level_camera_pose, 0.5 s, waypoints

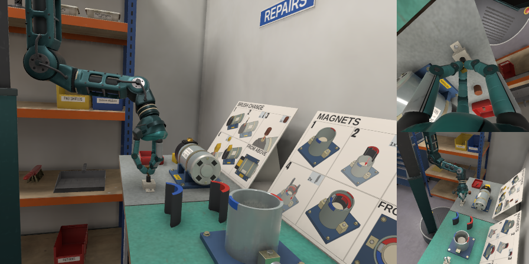R -131 239 783, 0 100 0, -74 0 68, 3, tips 0 -8 153, 10 6 152, -8 5 153. Base. Camera 296, 1 15 99, 100 -7 0
R467560446500600500426500568003t500500500i500500500m500500500 B500500500

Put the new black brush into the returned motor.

R467555446500600500426500568000t500510494i487492492m514492491
